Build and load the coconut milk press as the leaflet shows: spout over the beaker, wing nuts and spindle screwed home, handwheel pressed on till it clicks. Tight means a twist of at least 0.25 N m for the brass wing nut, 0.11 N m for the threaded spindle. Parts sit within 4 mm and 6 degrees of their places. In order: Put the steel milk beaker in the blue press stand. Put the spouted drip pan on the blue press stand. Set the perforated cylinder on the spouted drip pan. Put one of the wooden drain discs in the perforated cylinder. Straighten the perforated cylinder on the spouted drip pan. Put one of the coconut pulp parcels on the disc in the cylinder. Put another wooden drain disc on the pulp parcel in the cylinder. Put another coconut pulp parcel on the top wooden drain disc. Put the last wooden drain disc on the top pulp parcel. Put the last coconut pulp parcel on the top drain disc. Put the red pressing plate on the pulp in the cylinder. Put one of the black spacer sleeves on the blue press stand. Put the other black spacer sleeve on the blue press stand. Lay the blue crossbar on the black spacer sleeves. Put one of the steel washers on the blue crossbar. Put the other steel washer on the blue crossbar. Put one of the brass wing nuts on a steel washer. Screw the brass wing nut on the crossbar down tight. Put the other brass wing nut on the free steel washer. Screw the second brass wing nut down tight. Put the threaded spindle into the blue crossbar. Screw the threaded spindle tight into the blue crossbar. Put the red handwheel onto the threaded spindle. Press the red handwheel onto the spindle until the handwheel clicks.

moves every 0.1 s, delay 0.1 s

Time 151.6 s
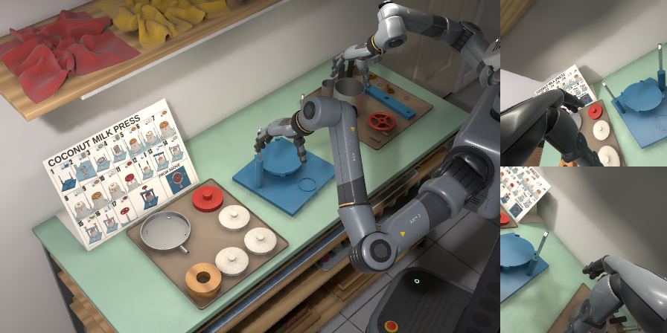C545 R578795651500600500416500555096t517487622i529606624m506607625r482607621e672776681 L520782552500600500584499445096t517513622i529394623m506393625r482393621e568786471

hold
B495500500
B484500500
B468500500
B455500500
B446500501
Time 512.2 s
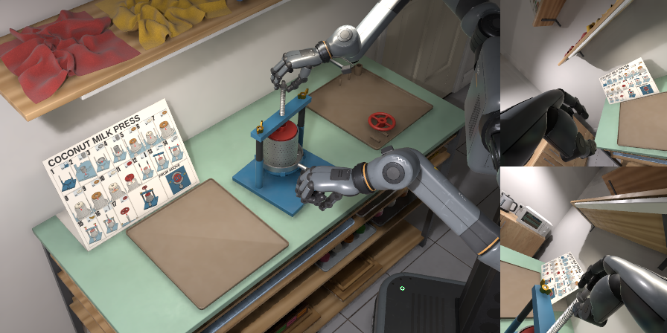C545 R522772610455588486415453477025t516525623i525568625m506565624r487541558e632713674 L532750479467594507592533480024t517482624i526426625m506456575r487460566e641751430

R498502507500456499500
R497501505499455500500m500502500r500499502e473531490
R496501503499454500500t501499501i500499500m500501501r500499509
R497498501499465500500t501503501i500495500m500497501r500499508
R499499500499481500500
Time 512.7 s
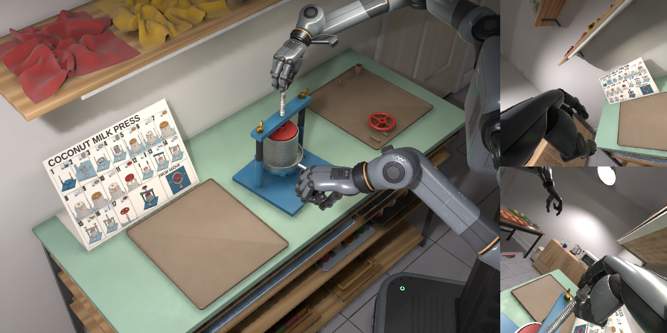C545 R522773612481588456463452420025t516525623i525566625m506566624r487540563e620732669 L532750479467594507592533480024t517482624i526426625m506456575r487460566e641750430

R501499500500491500500t501505500i500496500m500496500
R502499501500495500500t501502500i500499500
R502500500500510500500t502517495i499492497m500493496r500500499
R502501499500530500500t503526490i499486495m500488494r500500497
R504500498500541500500m500490495
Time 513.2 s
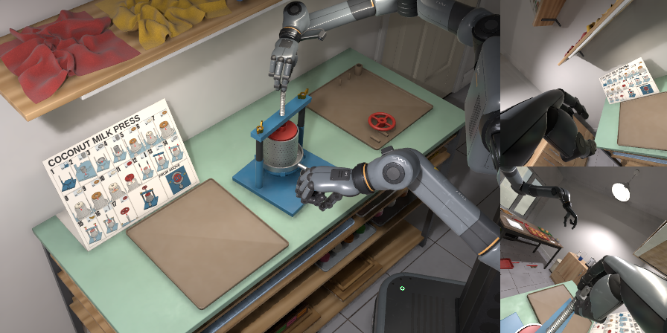C545 R522773611482588456463452420015t517530623i525563624m506560623r487540566e624731672 L531750479468594507592533480024t517482624i526426625m506456575r487460566e641750430

R504499498500539500500t503524491i499486495r500500497
R502499497500534500500t504526490i499484494m500489495r500500497
R501498496500532501500t505527489i499483493m500488494r500500497
R501497495499534501500t505526490i499484494m500489495r500500497e499458493
R500497495499537501500t505524491i499486495m500490496r500500497e489460487
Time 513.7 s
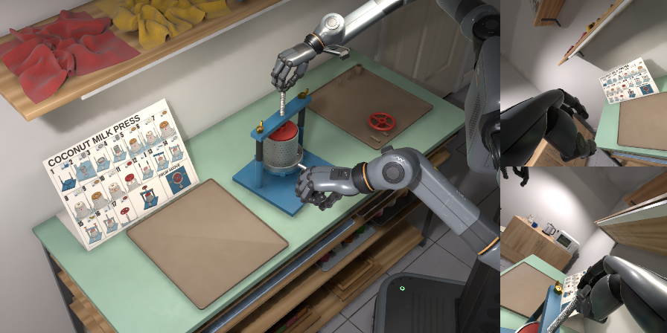C545 R522774611459588477421453461013t515531623i525562624m506559623r487540561e634716675 L532750479468594507592533480024t517482624i526426625m506456575r487460566e641751430

R500498496500540500500t506522492i499488496m500492496
R500498496501544500500t506520493i499489496r500501498
R499499496502547500500t505518494i499490497m500494497
R498499495502549499500t505517495r500501499e445495456
R497499495501553499500i499490497m500495498r500501499e441497442
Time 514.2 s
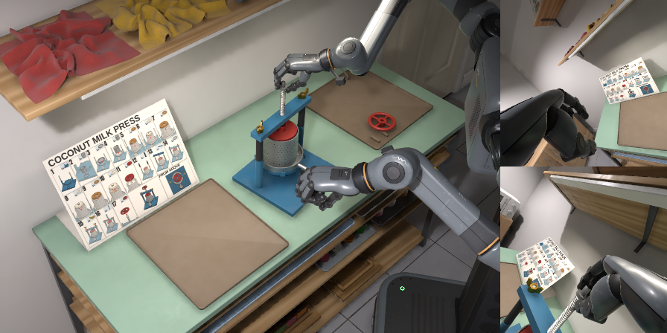C545 R523774611456589513416454529014t516531623i525563624m506559623r487541558e615708661 L532750479467594507592533480024t517482624i526426625m506456575r487460566e641750430

R498499495501547500500t502509498i500494499m500497499e451500443
R499498496502528500500t500501500i500499500m500499500r500499500e472502463
R499498498501501500500t500499500i500501500m500501500r500499501e497498495
R500498502500471501500t500499499i500501499m500501499e525492529
R501498503500451501500t500498499i500502499m500502499
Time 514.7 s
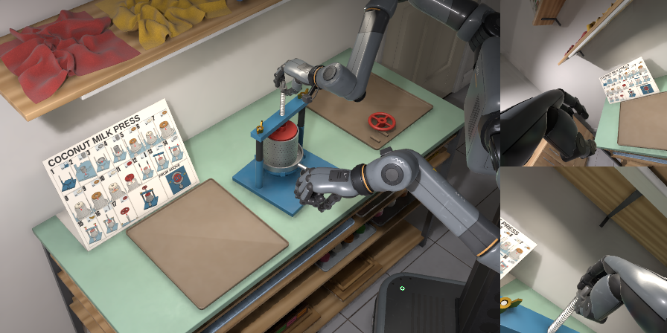C545 R523774611469589534439454565017t515529623i525564625m506560624r487541558e603708648 L531750478468594507592533481024t517482624i526426625m506456575r487460566e641750430

R502499502500446500500t500499500i500503500m500502500
R500500502500448500500t500498500m500503500e557517550
R499501503500451501500
R498500504500453501500i500501500
R499500503500456500500
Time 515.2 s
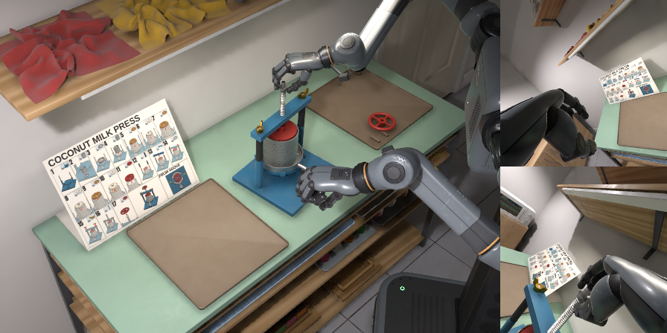C545 R522773611454588492413453487024t515525623i525566625m506564623r487541558e632713674 L532750479467594507592533480024t517482624i526426625m506456575r487460566e641750430

R499502504500457499500m500502500r500500502
R498502506500459499500t500501500
R497502506499457500500t501501500r500500503
R496500503498454500500i500501500m500502501r500499505
R496499502499461500500t501504501i500496500m500497501r500500507
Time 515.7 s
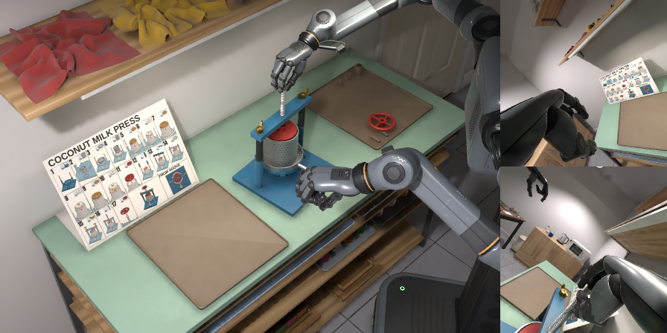C545 R523774611473588462448453429025t516525623i525567624m506566623r487541561e626731673 L532750479467594507592533480024t517482624i526426625m506456575r487460566e641750430

R497498500499476500500r500500505
R499499499499489500500m500496500
R501499500500494500500t500501500i500501500m500499500
R502499500500505500500t502514496i500494498m500495498r500500499
R501500499500525500500t503527490i499487496m500489495r500500497
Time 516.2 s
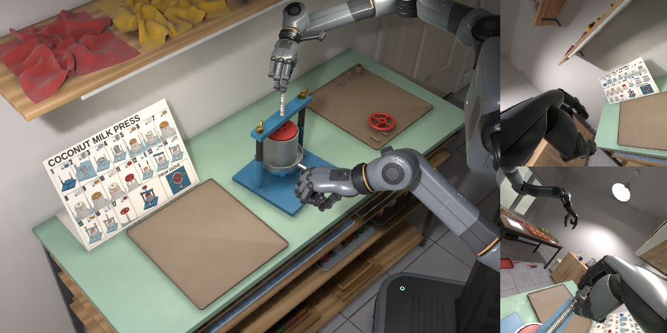C545 R522773611486588454473452416020t516528624i525564625m506563624r487540566e618733668 L532750479467594507592533480024t517482624i526426625m506456575r487460566e641750430

R503500498500539500500t503525491i499488496
R504499498500539500500m500493497r500500497
R502499497500535500500t504525490i499486495m500492496r500500497
R501498496500532500500t505527489i499485494m500490495
R501497495499532501500t506529487i499484494m500489494r500500497e501459495
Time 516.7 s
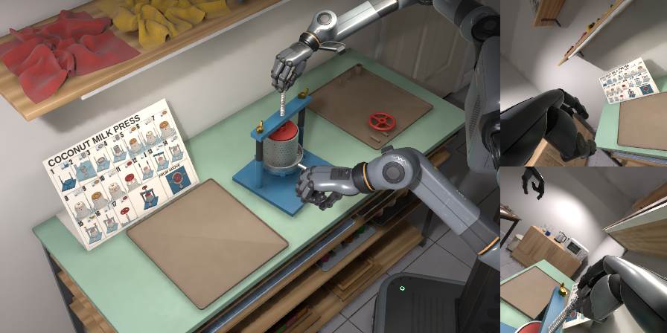C545 R523774611463589472428454449013t515532622i525563624m506560623r487540562e634723676 L532750479467594507592533480024t517482624i526426625m506456575r487460566e641750430

R500497495499536502500t506528489m500489495r500500497e492459489
R500497496500539501500t507527489i499486495m500490495
R500498496501541500500t507526490i499488496m500491496r500501498
R499498496501545499500t507524491i499489496m500493496r500501498
R499498496501548499500t507522492i499489497m500493497e448492460
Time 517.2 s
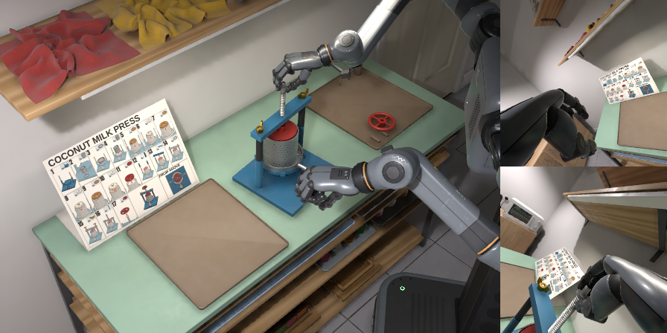C545 R523774611453588497412453501013t514531623i525562624m506560623r487541559e627710671 L532750479467594507592533480024t517482624i526426625m506456575r487460566e641751430

R497498496502551499500t506520493i499490497m500494497r500501499e441497447
R497498495502552500500t504515495i499492497m500496498e444500439
R498498495502536500500t501506499i500497499m500499500e464502454
R499498497501517500500t499500500i500501500m500501500r500499501e484502477 L500500501
Rt500499500i500501500m500501500
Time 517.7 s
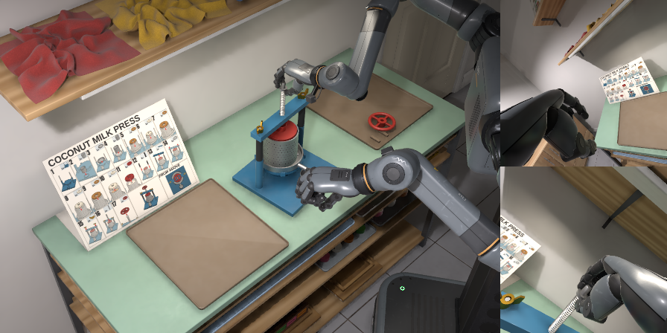C545 R523775611470589535442454567015t515531623i525564624m506561624r487542557e601709647 L531751478468594507592533481024t517482624i526426625m506456575r487460566e641751430

Rt500499500i500502500m500501500
Rt500498500i500502500m500502500 L501500499
R499499498t500497500i500503500m500503500
hold
Ri500500499
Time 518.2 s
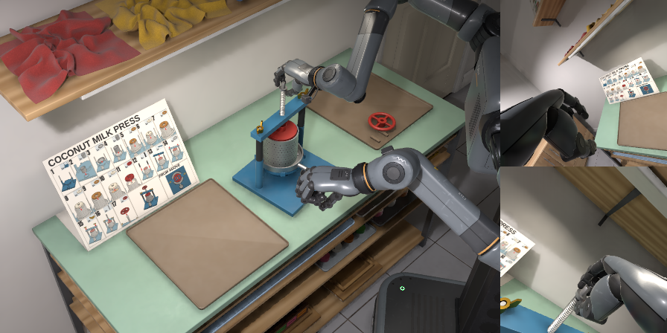C545 R523774611470589535443454568022t515527623i525567624m506564624r487541558e601709646 L532750479467594507592533480024t517482624i526426625m506456575r487460566e641750430

Ri500498500
Ri500499500m500501500r500500502 L501499501
Rt501499500m500502500r500499505
Rt502499500i500501500m500503500r500499506
Rm500502501r500500506
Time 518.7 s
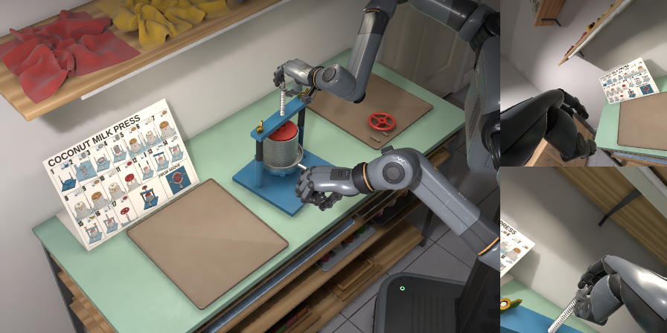C545 R523774611470589535443454568024t515526623i525566624m506566624r487540561e601709646 L532750479467594507592533480024t517482624i526426625m506456575r487460566e641751430

Ri500501501r500500504
Rm500501501
R500500502500488500500i500501500
R500500503501465500500r500500501e532490539
R501500504501450500500
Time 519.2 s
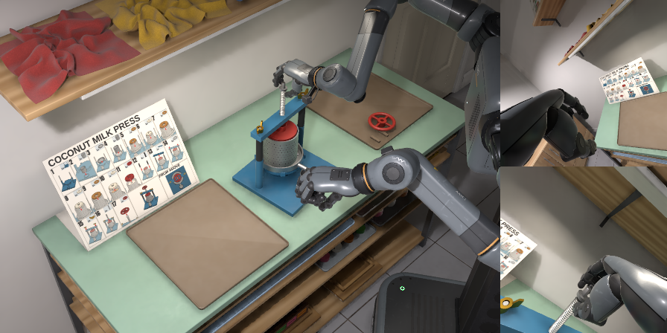C545 R522774611466589531435454560026t517525623i525568625m506568625r487540566e607707653 L531750478468594507592533481024t517482624i526426625m506456575r487460566e641751430

R504500504499447500500
R504500505499449500500e557519549
R501500504500452501500t500501501e549529539
R499500503500455501500
R499500503499455500500
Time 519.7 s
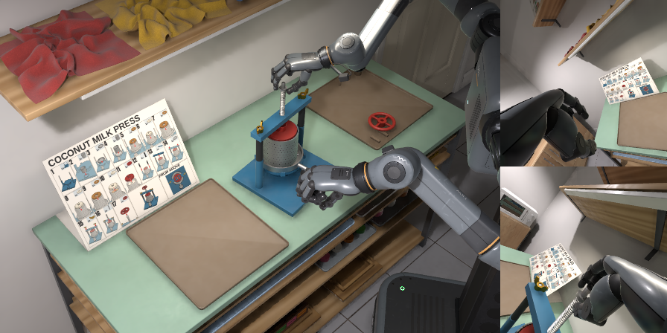C545 R522774611454588492413453485027t517525624i525568624m506568625r487540567e632715674 L532750479467594507592533480024t517482624i526426625m506456575r487460566e641750430

R499501504500455500500t500501500
R499502507500456500500
R497501506499455500500t500501499
R496500503498454500500t500503499m500498499
R497499501499464500500t500506500i500496501m500495500
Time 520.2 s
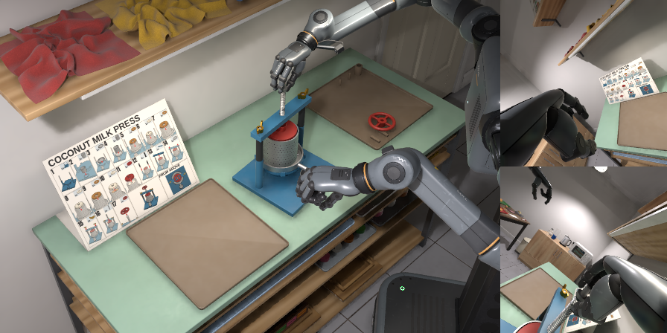C545 R522774612474588460452453426026t517526624i525568624m506568625r487540567e624731672 L532750479467594507592533480024t517482624i526426625m506456575r487460566e641750430

R499498499499481500500t500504500i500496500m500495500
R501499499500492499500t500504500i500495500m500496500
R502499500500496500500t500502499i500498499m500500499
R501500499500510500500t501507498i500497499m500498499r500500499
R501500499500530500500t501509498i500495499m500497499r500500498
